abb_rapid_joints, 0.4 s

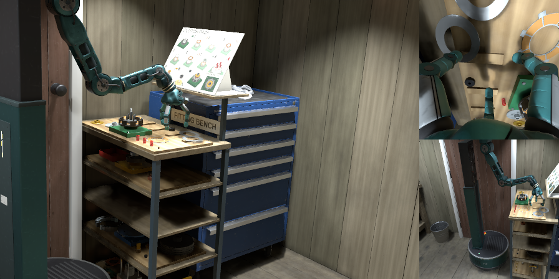R joints 15 19 88 -13 -68 -159, 537 -149 902, 3 0 -100, -82 58 -3, 102, tips 0 -63 153, 49 28 153, -51 29 153. Torso joints 762. Base. Camera -1072 -1739 1395, 74 63 -24, 66 -75 6
MoveAbsJ [15.4,19.3,87.9,-13.4,-67.7,-159.2], vmax, fine, tool0;
g_MoveTo 102.1;
Set_thumb [0.0,-63.0,153.0];
Set_index [48.9,28.2,152.7];
Set_middle [-50.7,29.3,153.1];
Set_torso [762.4];
Set_base [0.0,0.0,0.0];

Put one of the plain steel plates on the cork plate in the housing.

MoveAbsJ [17.7,22.2,78.9,-11.9,-59.4,-160.7], vmax, fine, tool0;
g_MoveTo 71.6;
Set_thumb [0.0,-50.3,153.0];
Set_index [32.9,18.8,143.7];
Set_middle [-35.4,20.2,148.1];
